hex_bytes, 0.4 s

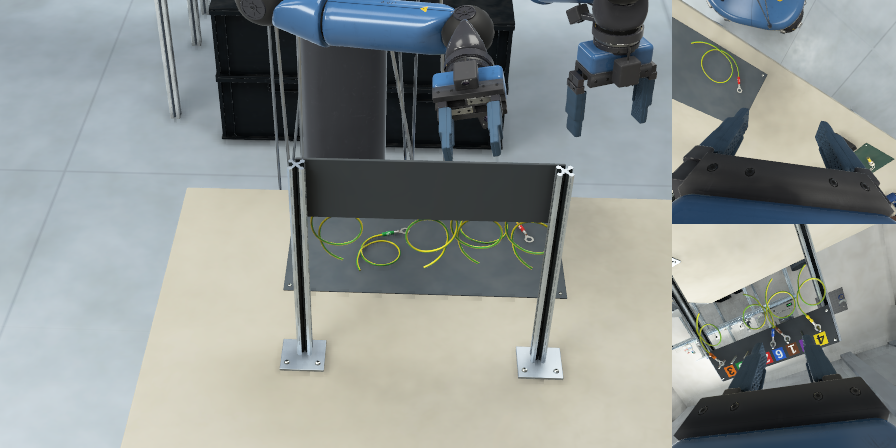R 163 877 1177, -6 17 -98, 97 -20 -9, 52. L 380 953 1340, 3 100 -6, 96 -1 29, 94. Camera 1935, -1 65 76, 100 2 0

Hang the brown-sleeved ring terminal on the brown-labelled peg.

8097F97C18008008005C87FF800800800800800000
